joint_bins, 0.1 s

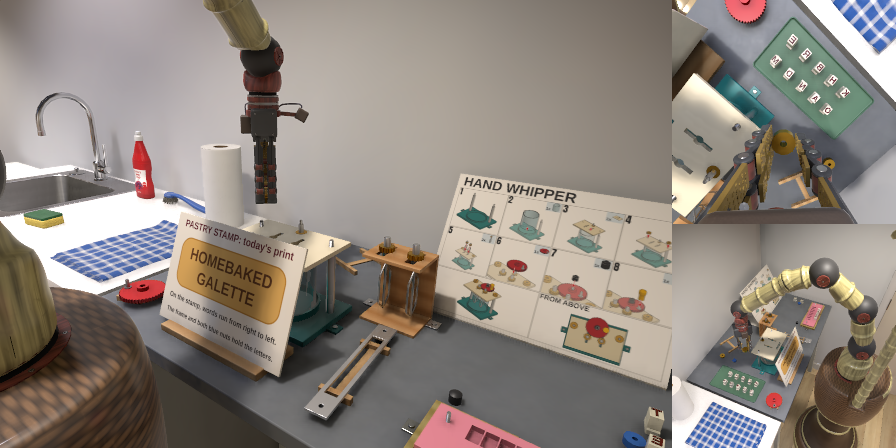R joints -12 15 27 88 0 50 -123, 605 123 203, 0 0 -100, 71 70 0, 29. Torso joints 339. Base. Camera -62 -515 448, 78 53 -33, 57 -82 3

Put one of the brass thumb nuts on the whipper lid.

130 119 130 138 126 126 94 0 128 128 128 128
